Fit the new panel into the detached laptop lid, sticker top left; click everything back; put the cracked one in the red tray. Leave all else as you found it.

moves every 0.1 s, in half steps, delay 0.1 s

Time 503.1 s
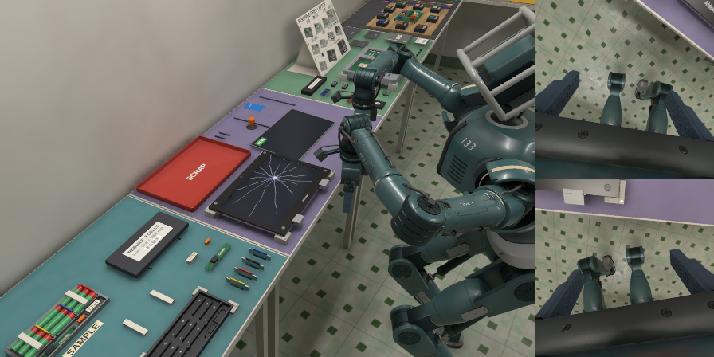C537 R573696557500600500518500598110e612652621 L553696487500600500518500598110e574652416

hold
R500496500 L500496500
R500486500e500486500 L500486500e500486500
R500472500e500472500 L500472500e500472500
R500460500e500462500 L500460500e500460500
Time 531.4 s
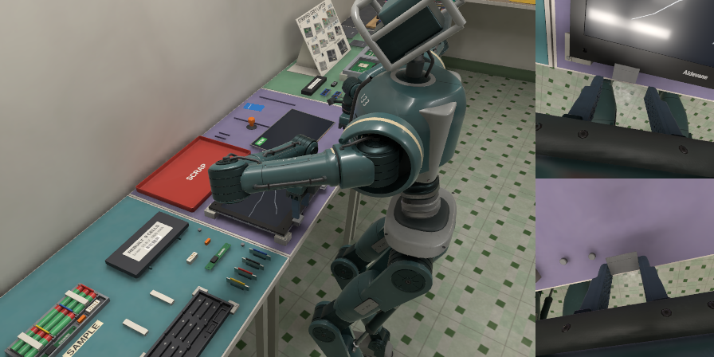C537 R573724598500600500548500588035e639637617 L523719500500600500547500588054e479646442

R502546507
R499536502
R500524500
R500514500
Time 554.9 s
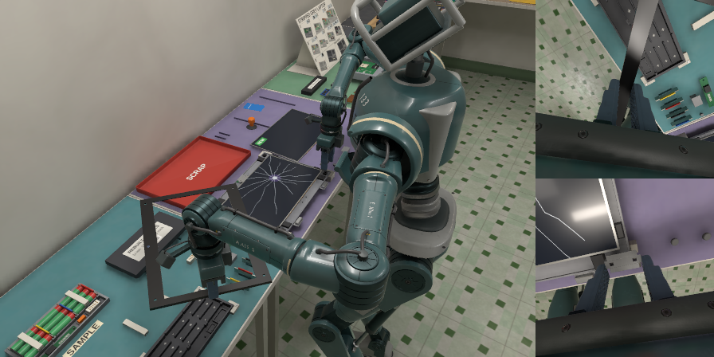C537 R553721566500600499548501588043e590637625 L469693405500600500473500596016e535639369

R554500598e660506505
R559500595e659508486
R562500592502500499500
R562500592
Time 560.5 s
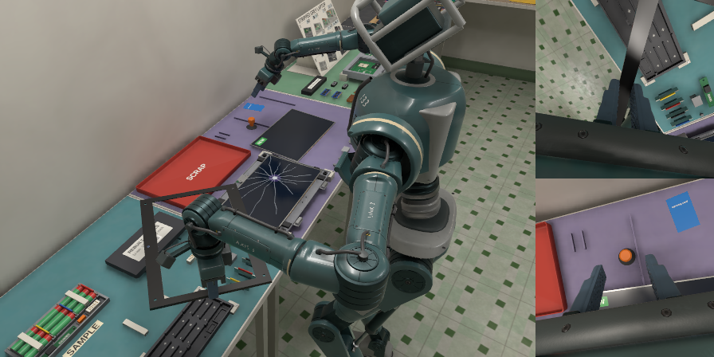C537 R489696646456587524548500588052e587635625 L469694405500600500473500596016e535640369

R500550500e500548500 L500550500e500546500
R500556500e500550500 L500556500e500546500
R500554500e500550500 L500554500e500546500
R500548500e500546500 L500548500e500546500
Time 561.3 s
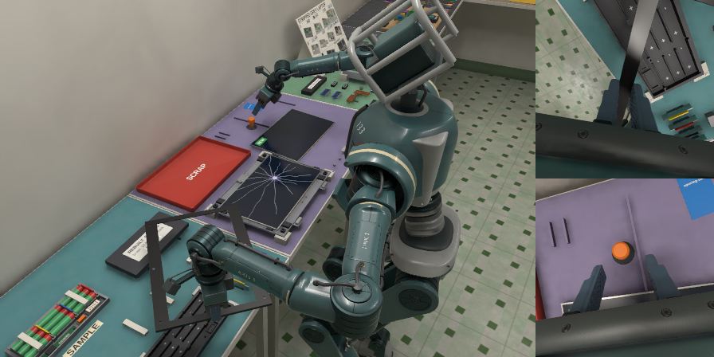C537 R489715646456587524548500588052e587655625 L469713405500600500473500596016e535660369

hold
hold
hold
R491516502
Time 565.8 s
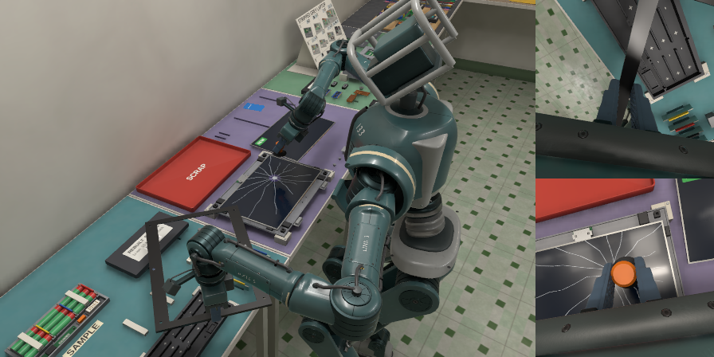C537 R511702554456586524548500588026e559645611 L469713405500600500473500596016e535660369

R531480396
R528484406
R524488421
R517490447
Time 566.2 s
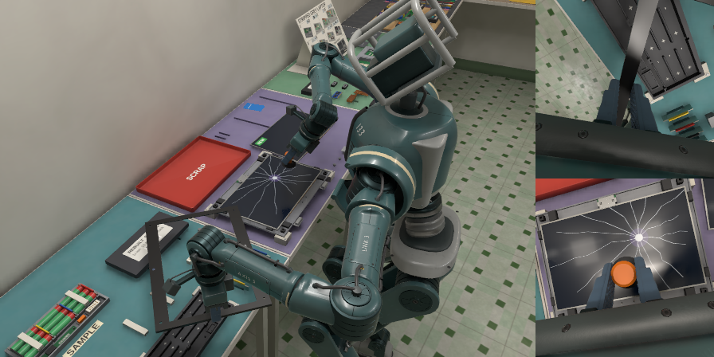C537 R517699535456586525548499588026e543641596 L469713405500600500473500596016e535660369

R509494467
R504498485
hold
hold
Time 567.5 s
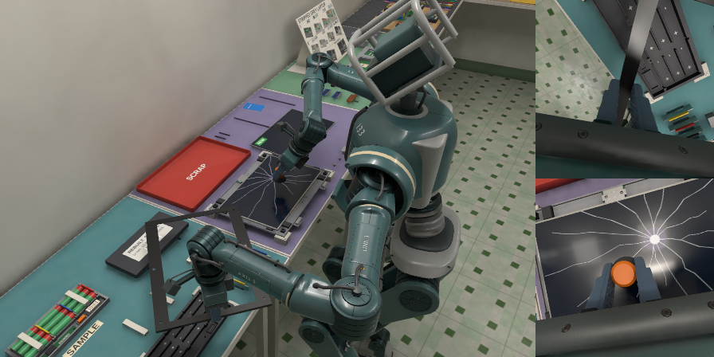C537 R507714537456587523548501588026e543650597 L469713405500600500473500596016e535660369

R485540510
R495526505
R500516500
R500510500
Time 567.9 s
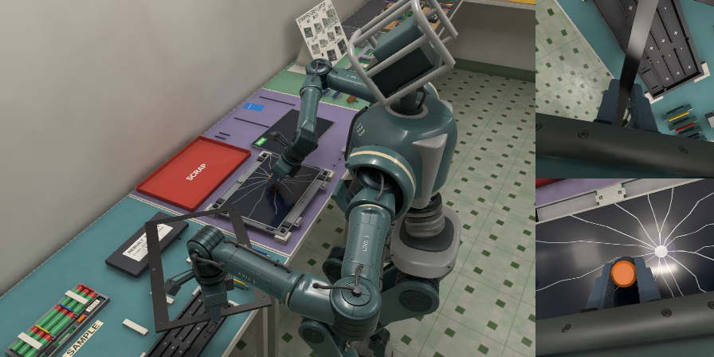C537 R503723540455587522548502588026e543655598 L469713405500600500473500596016e535660369

hold
L500500500
hold
hold
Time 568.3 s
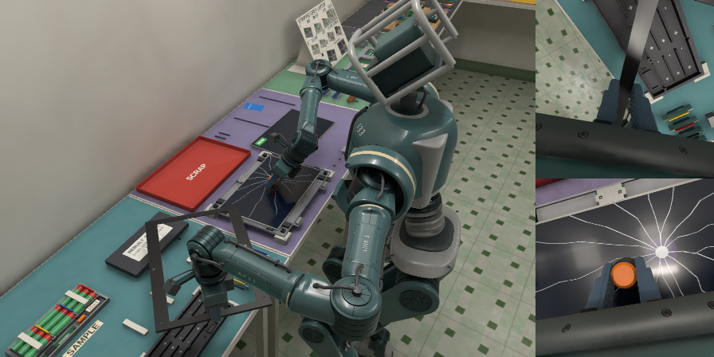C537 R502724540454586523548502588026e543656598 L469713405500600500473500596016e535660369

hold
hold
hold
hold
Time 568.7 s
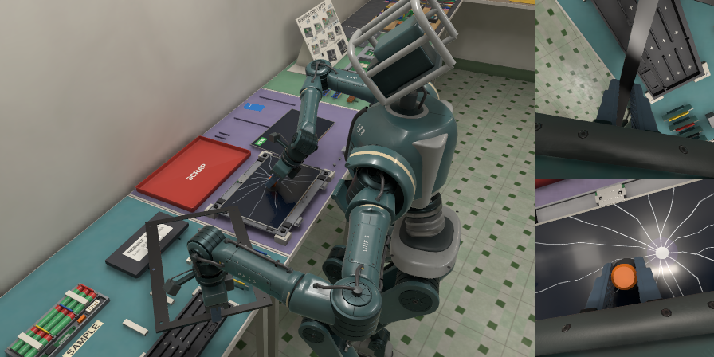C537 R502724540454586523548502588026e543656598 L469713405500600500473500596016e535660369

hold
hold
hold
R502500501497500495500
R500494500494500490500
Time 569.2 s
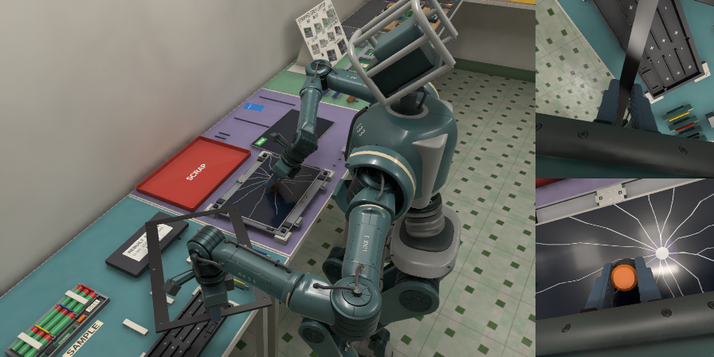C537 R502724540455586522548502588027e543656598 L469713405500600500473500596016e535660369

R498488501494500490500
R498482501494500490500
R502486499
R505488495
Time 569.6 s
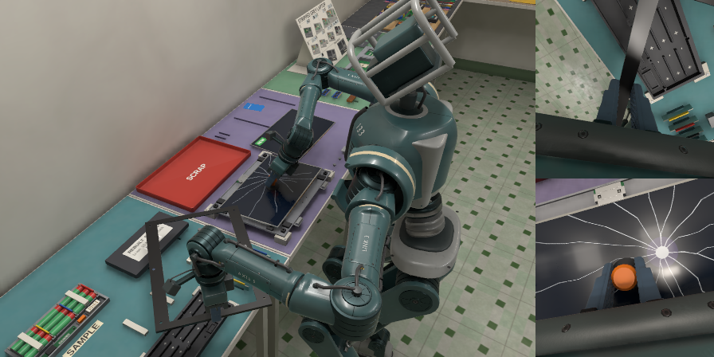C537 R502722540461590519548502588026e544655600 L469713405500600500473500596016e535660369

R510480492
R510468494
R507462496
R502462499
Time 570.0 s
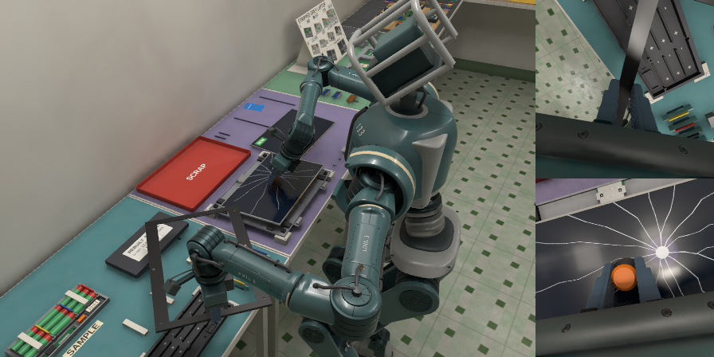C537 R504718539461590519548502588026e545652600 L469713405500600500473500596016e535660369

R501476498
hold
R500498500
hold
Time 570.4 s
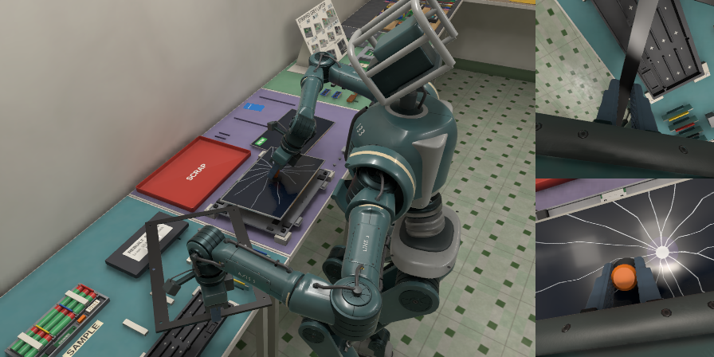C537 R504714539461590519548502588026e545650600 L469713405500600500473500596016e535660369

R499498502
R491498504
R478498511
R461500520
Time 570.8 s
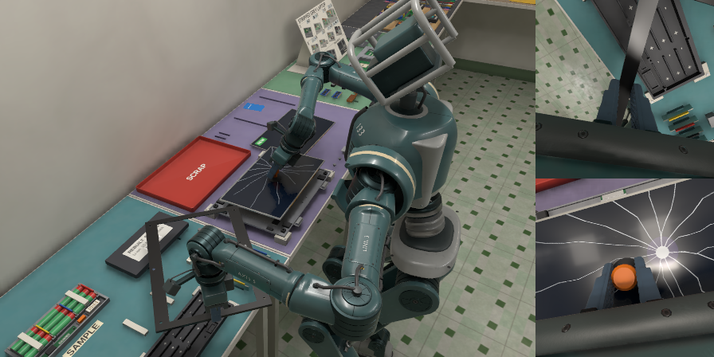C537 R503714539461590519548502588026e545650600 L469713405500600500473500596016e535660369

R444502530
R425502537
R414500543501500502500
R409500545
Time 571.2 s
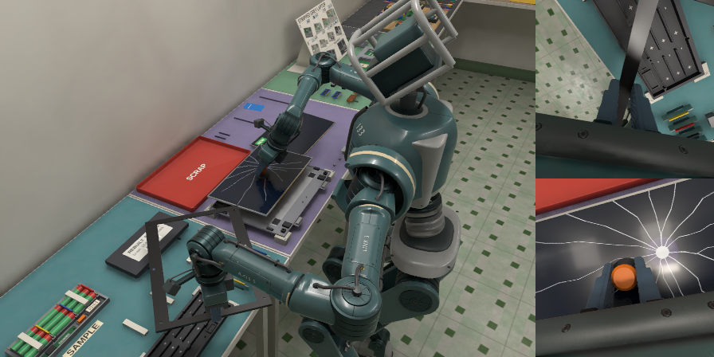C537 R489715546461590519548502588026e545651601 L469713405500600500473500596016e535660369

R411502546
R409502545
R409502545501500502500
R409500543
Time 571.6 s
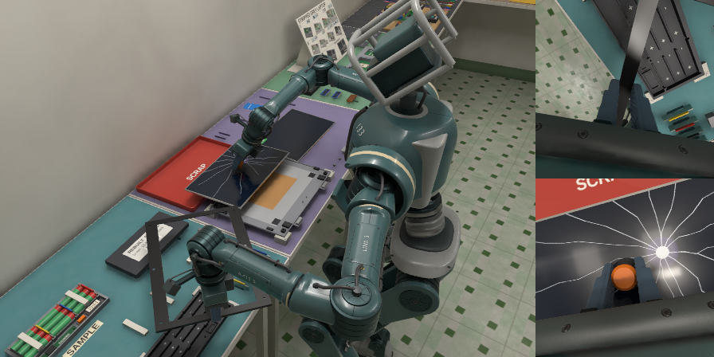C537 R469716556461590520548502588026e542653597 L469713405500600500473500596016e535660369

R411500544
R409500543
R409502543501500502500
R421500538
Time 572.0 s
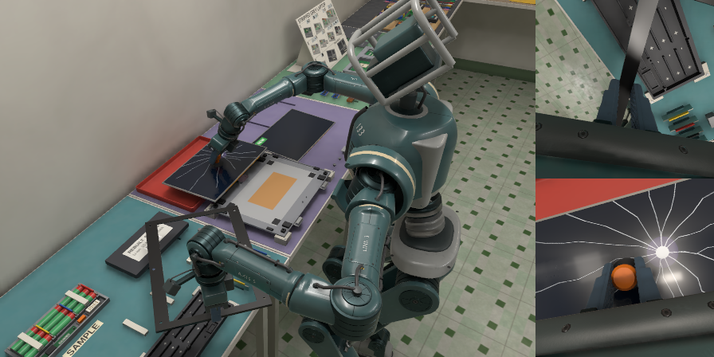C537 R449717566460589520548501588026e536657588 L469713405500600500473500596016e535660369

R433500531
R452498522
R470498510
R487498503499500502500
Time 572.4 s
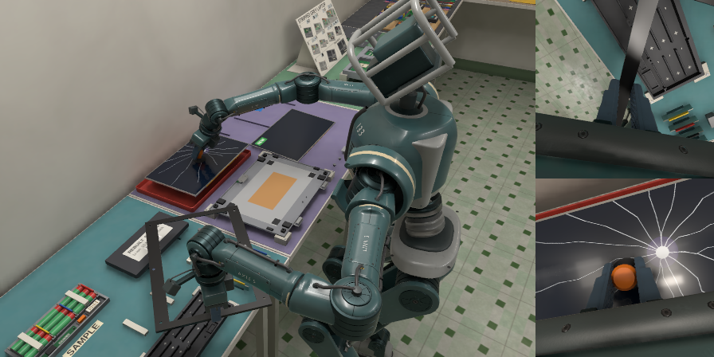C537 R437717572459589521548501588026e532659580 L469713405500600500473500596016e535660369

hold
R500496500
hold
hold
R501506498
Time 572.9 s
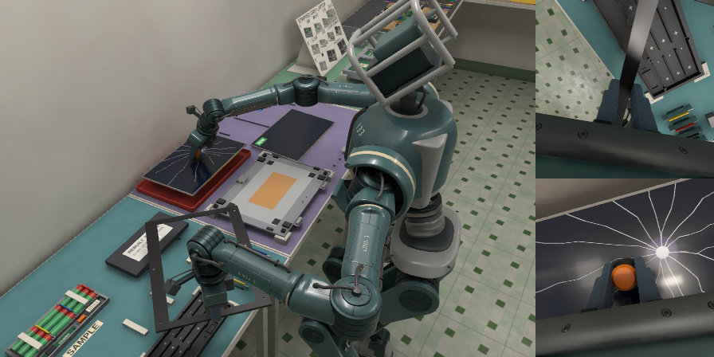C537 R435717572459589521548502588026e531660578 L469713405500600500473500596016e535660369

R501518498
R502534499
R502544501501500498500
R502542501
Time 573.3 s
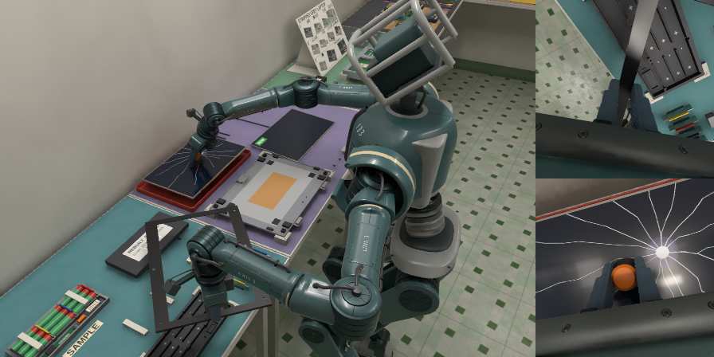C537 R436723572459589520548502588026e531663576 L469713405500600500473500596016e535660369

R501532498
R501518498
R500508500
R502506501
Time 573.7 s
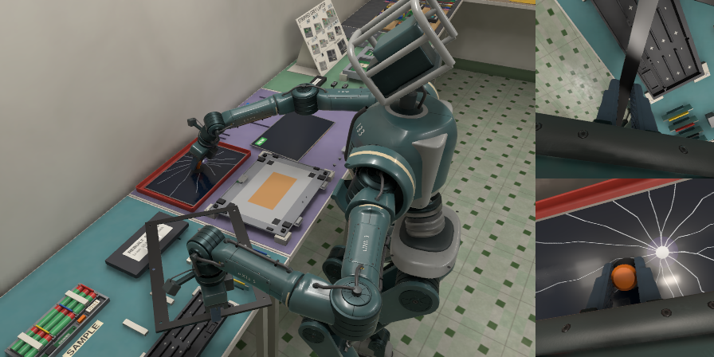C537 R435729572459589520548502588026e530666575 L469713405500600500473500596016e535660369

hold
hold
R501502502488500505500
R503500505478500511500
R502496507471500515500
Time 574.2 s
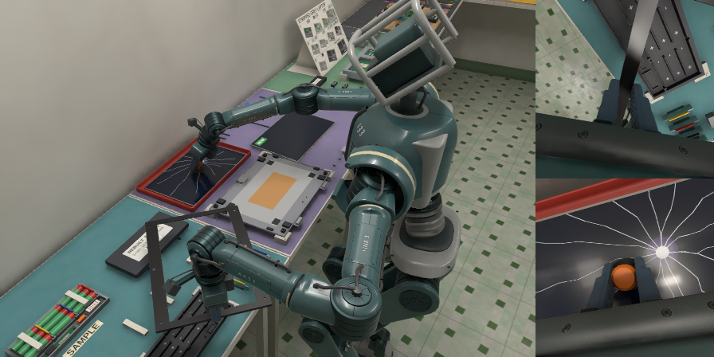C537 R436729573457589518547505588026e532666579 L469713405500600500473500596016e535660369

R499494504466502518500
R499496502464502517500
R499496502464500517500
R499484502471500515500
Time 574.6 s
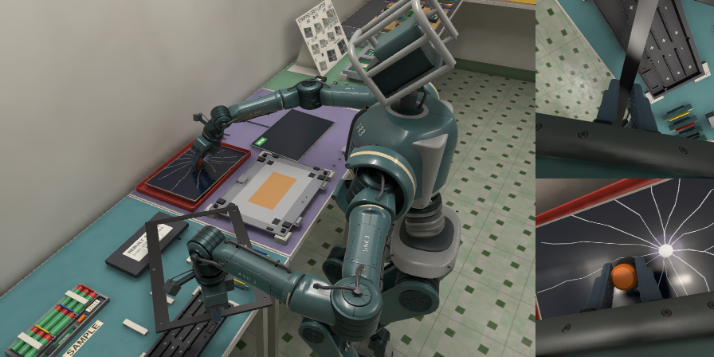C537 R436726574450586503546523586028e537667588 L469713405500600500473500596016e535660369

R501472498
R501478498488502505500
R499488498
hold
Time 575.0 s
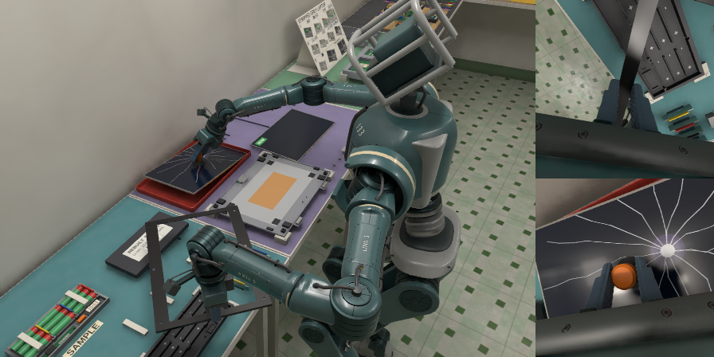C537 R436722574446584495545534583028e539667591 L469713405500600500473500596016e535660369

R500496500
hold
hold
R499506496493500504500
R496516493485500508500
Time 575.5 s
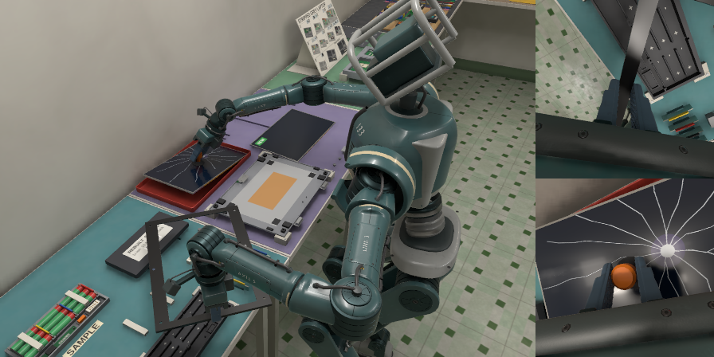C537 R436722574446584495545534582028e539667592 L469713405500600500473500596016e535660369

R495526488478498511500
R495532488473498513500
R496526491
hold
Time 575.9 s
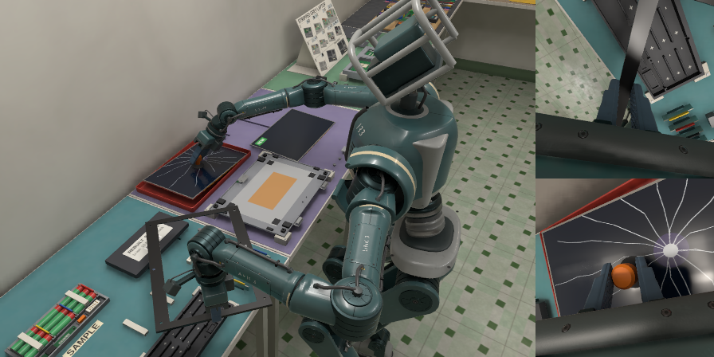C537 R435725573442581489543542580029e540670592 L469713405500600500473500596016e535660369

hold
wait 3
R501508496491500504500
R501508496493500502500
R501506496
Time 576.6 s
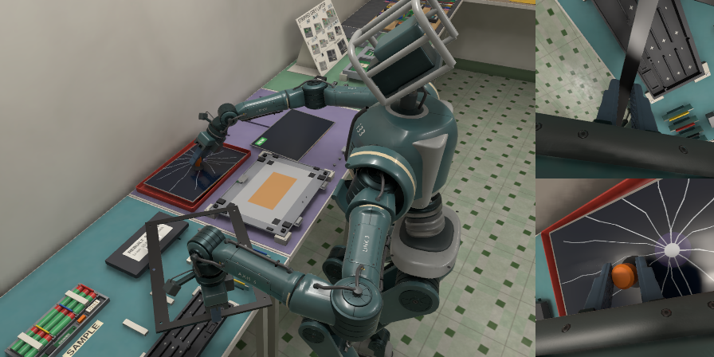C537 R435726573442581489543542580029e540670592 L469713405500600500473500596016e535660369

R501504498494500500500
R501502498496500501500
R502502499498500499500
R502500499498500499500
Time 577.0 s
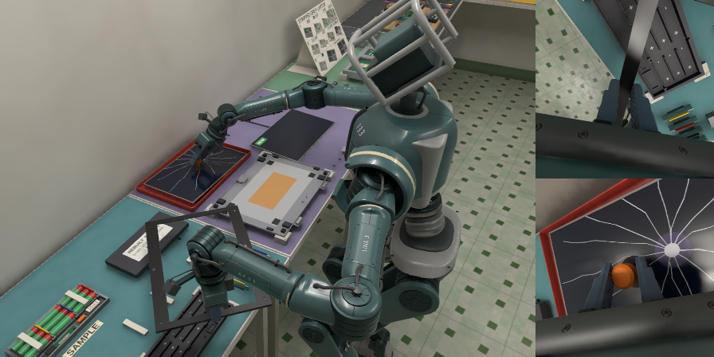C537 R435726573442581490543541580029e540670592 L469713405500600500473500596016e535660369

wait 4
R501498498
hold
hold
R502500499510500492500
R502502501523500486500
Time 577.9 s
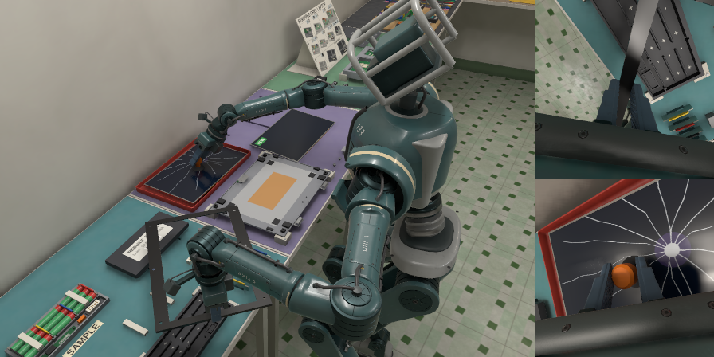C537 R435726573443582491544539581029e539669591 L469713405500600500473500596016e535660369

R501500502530500483500
R503502505534500482500
R503502505536500481500
R505502505537500479500
